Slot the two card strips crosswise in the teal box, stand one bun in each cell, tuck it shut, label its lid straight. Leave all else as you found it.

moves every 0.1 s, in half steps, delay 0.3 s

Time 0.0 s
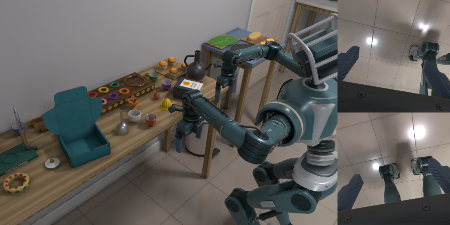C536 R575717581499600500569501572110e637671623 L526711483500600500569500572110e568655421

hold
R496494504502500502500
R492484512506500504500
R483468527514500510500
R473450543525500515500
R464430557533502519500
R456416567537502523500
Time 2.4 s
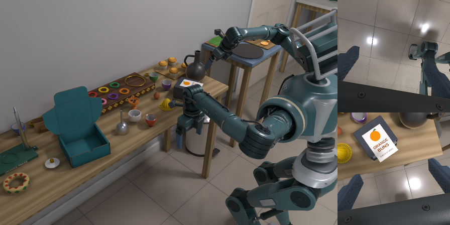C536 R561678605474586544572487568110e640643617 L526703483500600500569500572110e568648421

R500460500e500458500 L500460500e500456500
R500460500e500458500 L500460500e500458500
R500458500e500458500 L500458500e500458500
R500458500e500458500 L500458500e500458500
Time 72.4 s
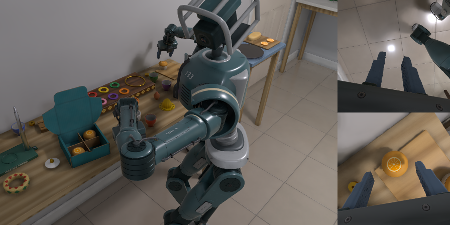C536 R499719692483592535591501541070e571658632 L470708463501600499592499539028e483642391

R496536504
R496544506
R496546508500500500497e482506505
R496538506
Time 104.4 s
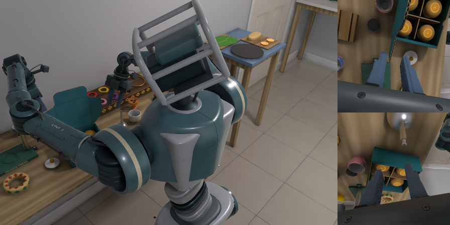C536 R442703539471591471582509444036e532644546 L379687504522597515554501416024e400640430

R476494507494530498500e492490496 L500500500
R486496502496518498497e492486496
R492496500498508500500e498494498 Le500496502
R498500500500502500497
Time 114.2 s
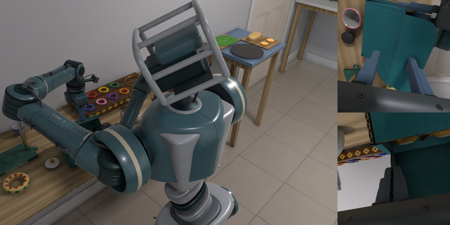C536 R430718514448537577418504443002e489647518 L417695498498600506553506416046e401623425

L486546514
L487542516
L489536516
R500500500498500498514 L490526514
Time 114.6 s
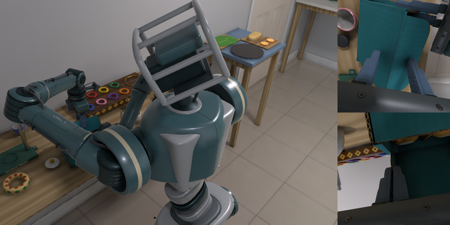C536 R430718514448537577418504443002e489647518 L416703500498600506553506416046e401628427

L492516510
R500500500498500500500
hold
hold
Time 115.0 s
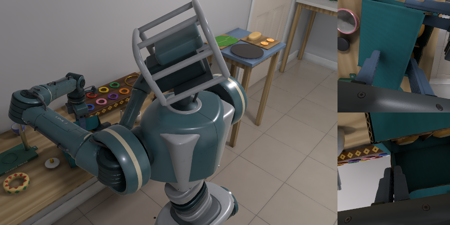C536 R430717514448538577418504443013e489647518 L414708503498600505553505415046e402631430

R500502498
R502502496
R510504488
R515506479
R525506477
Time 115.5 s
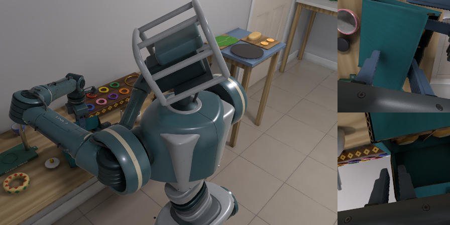C536 R430718514448538577418503443016e489647518 L414708503498600505553505415046e402632430

R533504483 L498504502
R542500499 L498506500504500504500
R547492516 L500510498508500508500
R545480533e525472531 L502516494514500512500
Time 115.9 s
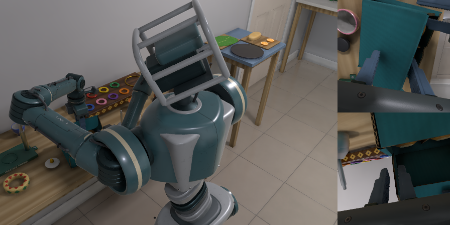C536 R435719510448538576418503443016e489649518 L414708503498600505553505415046e402632430

R541472543e529460533 L504522492520500513500
R533466545 L506528488525500517500e491488476
R527466541 L506532488529500519500
R519470533 L506534488529500521500
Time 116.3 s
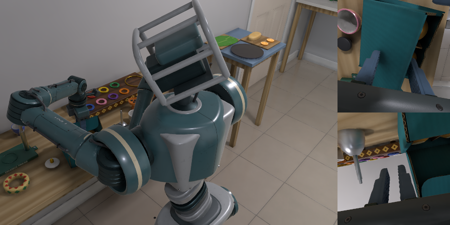C536 R444716514448538576418503443016e494644524 L415710501492599513553515416046e400630426

R513482522 L504534490529500521500
R506490512 L504532492527502517500
L504528494522502513500
L502522496514500510500
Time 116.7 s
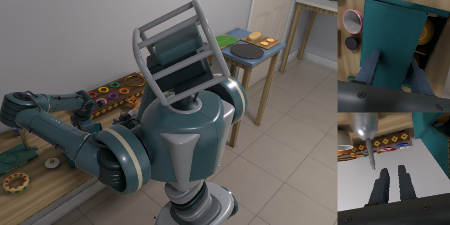C536 R450709521448538576418503443016e501636529 L417716499479592533549539422046e398630422

L500514498508500508500
L500508498
hold
hold
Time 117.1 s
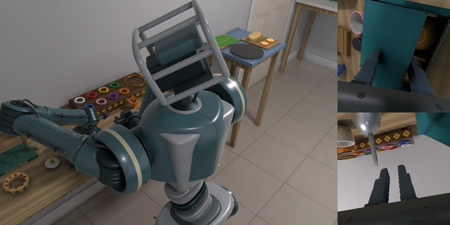C536 R451708522448538576418503443016e501636530 L418721497472584547545555429046e396635420

hold
L500504498496500498505
L502506496490500494500
L502506494484500491507
L504508492477500485500e511476516
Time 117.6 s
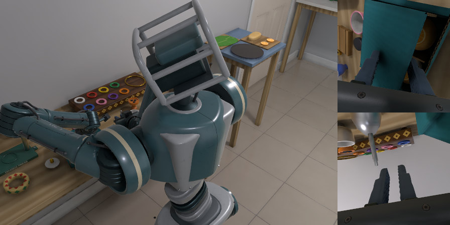C536 R451708522448538576418503443016e501636530 L418722497471583548544556430048e396636420

L506506490473500483506e511476516
L508510488469500481500e511488520
L508514488469500481500e509500520
L508518490473500483500e507508518
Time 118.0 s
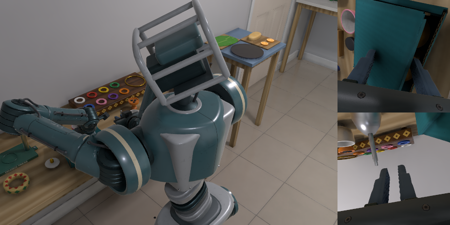C536 R451708522448538576418503443016e501636530 L419722495478590537548543423064e398631422

L508522490480500487500
L506524494486500490500
L504522496492500494503
L504520496
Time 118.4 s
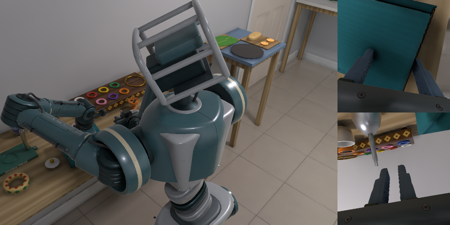C536 R451708522448538576418503443016e501636530 L420725493489598519552522417066e399632426

L502518500500500500500
L500510500502500502500
L500498500
L500484500
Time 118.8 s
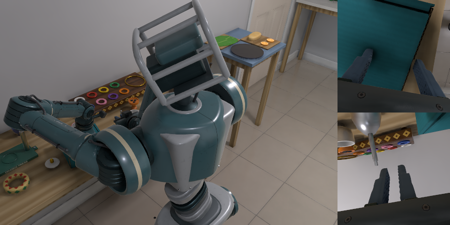C536 R451708522448538576418503443016e501636530 L420729493492599514552516416069e399635427

L500468500
L502460500
L500460500
L500470500e502478494
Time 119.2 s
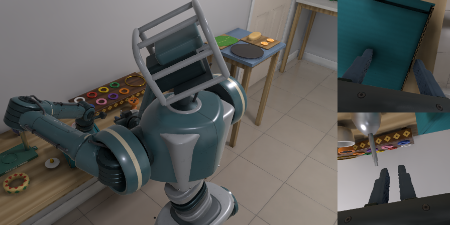C536 R451708522448538576418503443016e501636530 L420727492491598515552518416069e399633426

L500482500
L500492500
hold
hold
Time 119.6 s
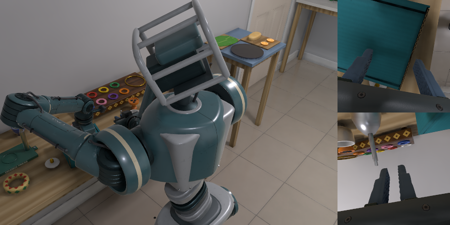C536 R451708522448538576418503443016e501636530 L420720492491598515552518417069e399629424

hold
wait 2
R500498500e502500500 Le500504498
Re504502502 L502498500e500506496
Re506504502 Le502508494
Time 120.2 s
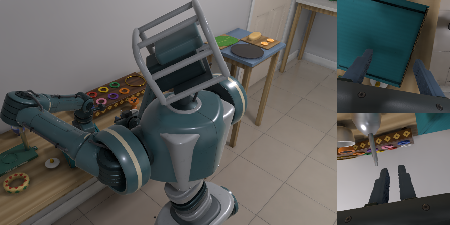C536 R451708522448538576418503443016e501636530 L420719492491598515552518416069e399629424

Re508504502 L500498500e502508494
Re508506504 Le502512494
R498498502e510504504 Le500512492
R500500502e510506504 Le502516492
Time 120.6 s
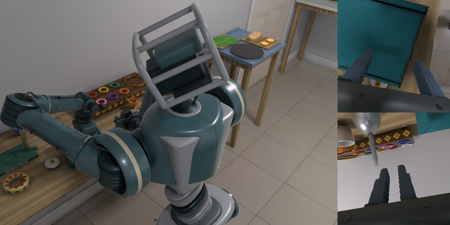C536 R451708522448538576418503443016e502637530 L421719492491598515552518416069e399631423

Re514508504 Le502518490
Re514510504 Le502520490
Re514510502 L500498500e502520490
Re516510501 Le504520490
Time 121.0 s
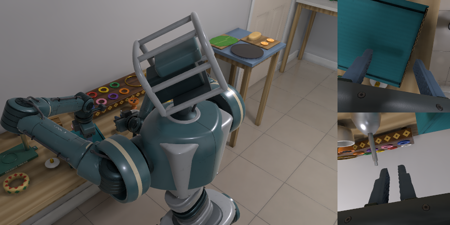C536 R451708522448538576418503443016e505638531 L420719493491598515552518416069e400634421

Re518512501 Le504522490
Re518512501 Le504524490
Re518512501 Le504524490
Re520514501 L502500500e504524490
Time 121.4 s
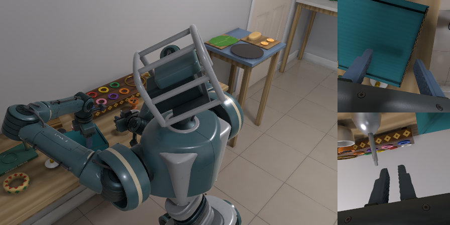C536 R451708522448538576418503443016e508641531 L420719493491598515552518416069e400638419

Re520514499 Le504524490
Re520514499 L500500498e504524490
Re520514499 Le504524492
R500500502e520516499 L500500500e506524492
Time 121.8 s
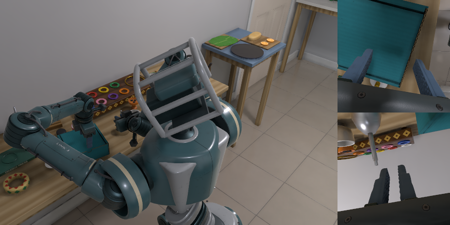C536 R451708522448538576418503443016e512644531 L421719493491598515552518416069e401644417

Re520518499 Le506524494
Re520516497 Le506524494
Re520516497 Le506526494
Re520518497 Le506526494
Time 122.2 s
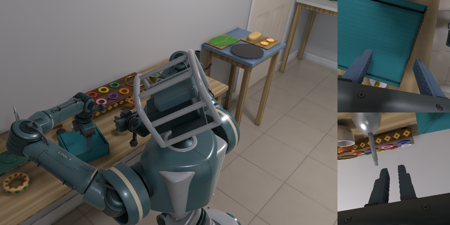C536 R451708522448538576418503443016e517647531 L421719493491598515552518416069e402649415

R500500500e520520497 Le506524494
Re518520497 L500500500e508522496
Re516516497 Le506520496
R500502500e510512498 Le504516498
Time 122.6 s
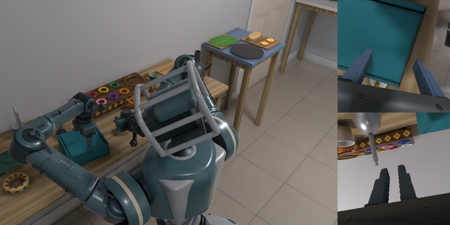C536 R451708522448538576418503443016e521651530 L420719493491598515552518416069e403654414

Re506508498
L500502500
Re502504500 Le502504500
hold
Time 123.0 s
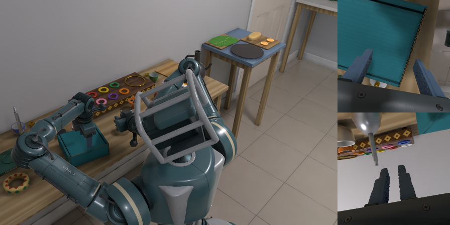C536 R451708522448538576418503443016e524653530 L420719493491598515552518416069e404658413

hold
hold
hold
R498498506502498496500 L494498500498500498460
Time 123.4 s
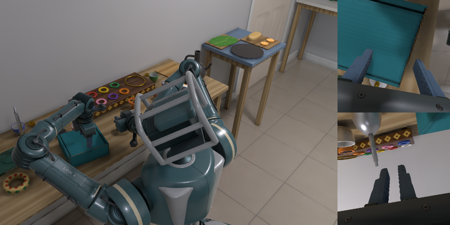C536 R451708522448538576418503443016e524654529 L420719493491598515552518416069e404658413

R496494512502496494500 L488494502498500498460
R495488522504492490500 L476486505496500496460
R493482530504488486500 L466478505494500496460
R491476542505482480500 L454470509494500496460
R492470550507478476517 L444464512492500494461
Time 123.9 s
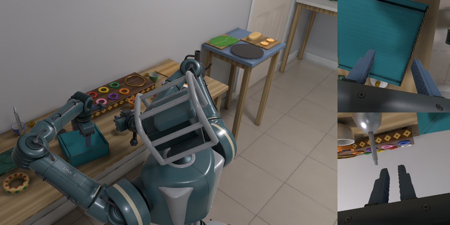C536 R450707524447539576419506441016e527653530 L419718493492599514552516416053e404659414

R494468556507478474500 L438462512492500492500
R494470558507476474500e564498508 L436462512490500492500
R498474562509474472500e560500508 L438462510492500494500
R504476564509474472500e556506508 L446466510492500496500
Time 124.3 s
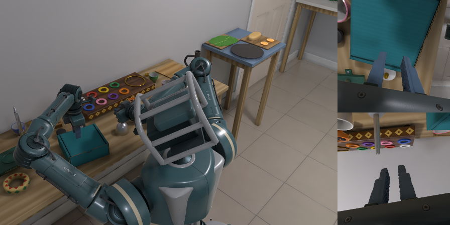C536 R449701533444545570430520431022e540653533 L408711495495600508553510415017e404660417

R512480564507474474500e554510508 L456472509494500496500
R518484565507474474500 L466480507494498496500
R524488569509474474500 L478486505
R530492573509474476500 L488494502
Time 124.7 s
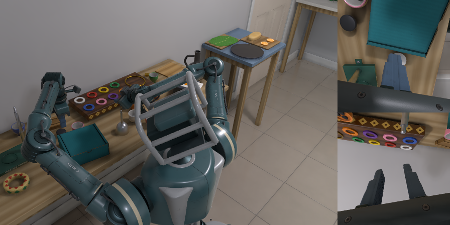C536 R449696547442553562450537422033e553654535 L395703498500600502553502415000e408661425

R540498575507472476500 L494498500
R551502576507472476500e552528506
R557506576509472476500e550530504
R562508576509470476500e548534504
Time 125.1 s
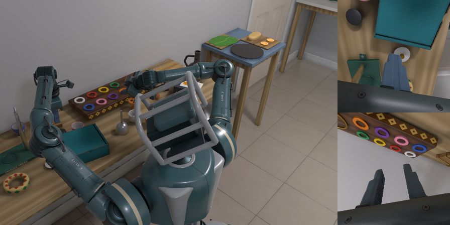C536 R456693562441561554473548416033e564659537 L391700499501600500553500415000e410661429

R573512578509470478500e550540504
R581514577509470480500e550542502
R584514573511470482500e548542500
R588512569513470484500e546540497
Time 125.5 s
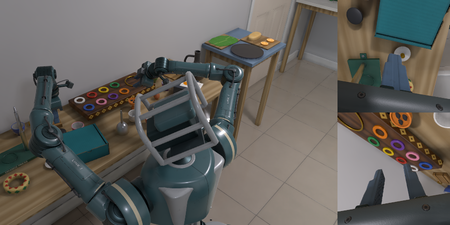C536 R469695578442568545500555416033e575666537 L391700499501600500553500415000e410662429

R594510563514470486500
R598508559516472489500
R602506555518472491500
R604506549518472493500
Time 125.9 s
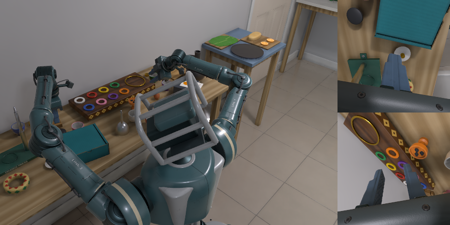C536 R488698593442572538525560424033e585675536 L391700499501600500553500415000e410662429

R605508543518472497500
R605510539520474501500
R607516533522476503500
R607522529522478507500
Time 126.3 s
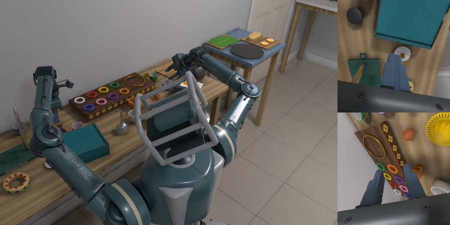C536 R511699603439571534542566438033e595685533 L391700499501600500553500415000e410662429

R601532525522478511500
R597540521524480513500
R589552515524484513500
R578558513523486515500e523550471
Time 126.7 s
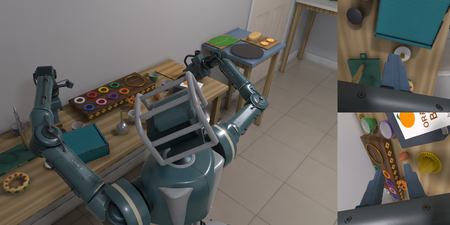C536 R534703609430563534548577458033e604696527 L391700499501600500553500415000e410662429

R562556510519490515500e515542479
R546546507514492514500e509534482
R532534503510496508500
R518522503506498506500
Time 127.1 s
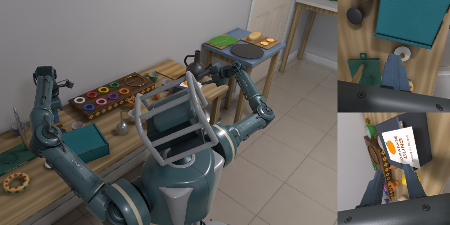C536 R552715612420549535544587477033e609706521 L391700499501600500553500415000e410661428

R508510502
hold
hold
hold
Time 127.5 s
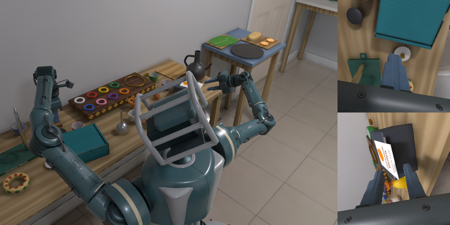C536 R558721612417542536539591484033e610710519 L391700499501600500553500415000e410661428

R496500500
R492500502
R488502504
R484502505
R478504507
